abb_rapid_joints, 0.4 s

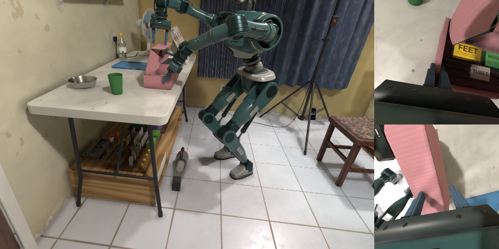R joints 114 23 -104 78 107 -89 -8, 534 -112 973, 8 -3 -100, 87 -49 8, 61. L joints 99 28 -118 98 65 -42 57, 556 59 796, 48 -26 -84, -48 -88 0, 9. Torso joints 280. Base. Camera 902 1215 1153, -35 -81 -47, -93 37 4
T_ROB_R: MoveAbsJ [113.7,23.0,-103.8,77.8,107.5,-89.2,-8.3], vmax, fine, tool0;
T_ROB_R: g_MoveTo 61.1;
T_ROB_L: MoveAbsJ [99.2,27.9,-118.0,97.8,65.4,-42.3,56.6], vmax, fine, tool0;
T_ROB_L: g_MoveTo 8.9;
Set_torso [280.3];
Set_base [0.0,0.0,0.0];

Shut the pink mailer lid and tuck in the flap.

T_ROB_R: MoveAbsJ [110.4,23.4,-105.1,79.7,108.5,-86.2,-7.4], vmax, fine, tool0;
T_ROB_R: g_MoveTo 44.8;
T_ROB_L: MoveAbsJ [98.7,27.7,-118.2,97.5,65.2,-42.1,56.7], vmax, fine, tool0;
T_ROB_L: g_MoveTo 0.4;
Set_torso [279.1];
